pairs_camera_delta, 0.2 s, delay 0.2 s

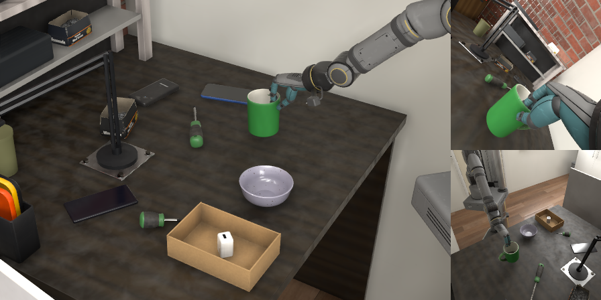R 123 -109 1642, -27 66 70, -75 -60 28, 0, tips 12 32 104, 18 43 105, 3 45 105. Camera 963, 1 -82 -57

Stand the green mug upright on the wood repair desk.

position x=+76 y=+30 z=-48 rotation rx=-0.2 ry=-0.3 rz=+0.0 thumb thumb_x=+4 thumb_y=+23 thumb_z=-11 index index_x=-3 index_y=-17 index_z=-8 middle middle_x=+1 middle_y=-10 middle_z=-5
